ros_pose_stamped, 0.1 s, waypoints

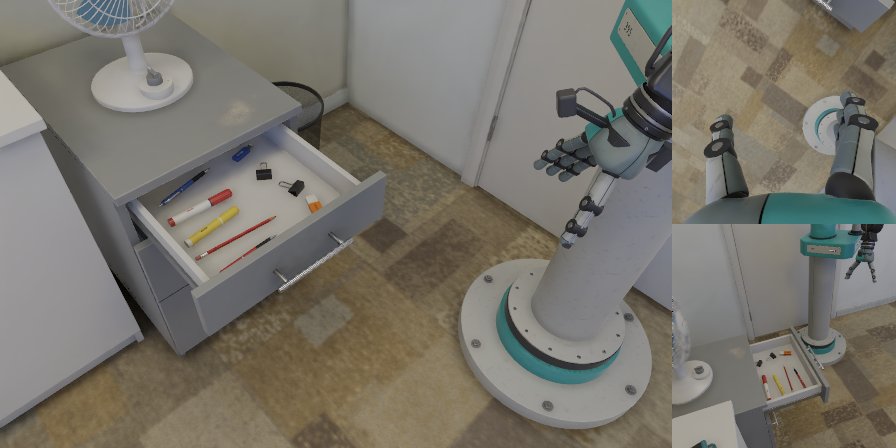R 292 282 313, 38 1 -92, -11 -99 -6, 106, tips 0 -64 122, 19 62 123, 0 62 123, -19 62 123. Camera 548 741 763, 2 -67 -74, -100 -5 1
pose: {position: {x: 0.2923, y: 0.2821, z: 0.3127}, orientation: {x: -0.979, y: 0.060, z: -0.194, w: 0.019}}
gripper: {position: 0.1059}
thumb: {thumb_x: 0.0000, thumb_y: -0.0638, thumb_z: 0.1219}
index: {index_x: 0.0193, index_y: 0.0623, index_z: 0.1233}
middle: {middle_x: 0.0000, middle_y: 0.0623, middle_z: 0.1233}
ring: {ring_x: -0.0193, ring_y: 0.0623, ring_z: 0.1233}

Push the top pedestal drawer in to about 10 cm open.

idle: true
